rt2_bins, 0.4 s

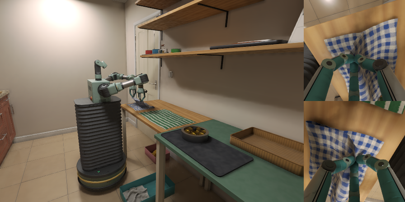R 485 -63 114, 4 0 -100, -97 26 -4, 0, tips 0 -7 146, 9 7 147, -4 2 145. L 496 199 114, 5 -1 -100, 96 26 4, 0, tips 0 7 147, 7 -4 146, -7 -5 147. Base. Camera -319 -1680 546, 49 84 -24, 86 -50 1

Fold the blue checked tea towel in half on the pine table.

0 104 128 104 128 139 128 207 128 128 128 128 128 128 128 128 128 105 127 104 128 139 128 205 128 128 128 128 128 128 128 128 128 128 128 128
